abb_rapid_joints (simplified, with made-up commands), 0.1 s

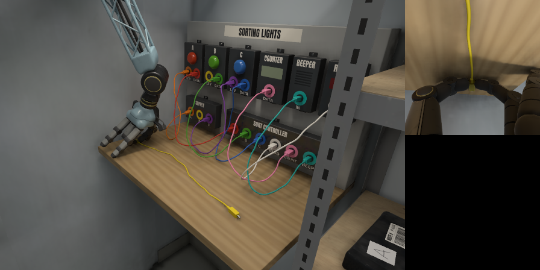R joints -34 67 -16 96 -109 -40 -51, 632 340 6, -14 35 -93, -97 -24 6, 9, tips 0 -19 158, 30 123 159, 0 14 161, -30 125 157. Torso joints 739. Camera 255 -535 447, 57 71 -40, 79 -62 3
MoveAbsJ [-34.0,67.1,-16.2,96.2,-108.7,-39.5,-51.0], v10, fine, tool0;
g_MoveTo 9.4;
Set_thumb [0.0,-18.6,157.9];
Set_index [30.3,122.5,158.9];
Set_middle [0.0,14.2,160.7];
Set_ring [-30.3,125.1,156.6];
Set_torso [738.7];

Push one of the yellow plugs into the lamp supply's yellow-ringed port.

MoveAbsJ [-33.8,67.3,-15.9,96.3,-108.4,-39.3,-51.4], v20, fine, tool0;
g_MoveTo 0.0;
Set_thumb [0.0,-6.1,149.8];
Set_index [30.3,119.5,161.4];
Set_middle [0.0,-7.8,145.6];
Set_ring [-30.3,119.6,161.2];
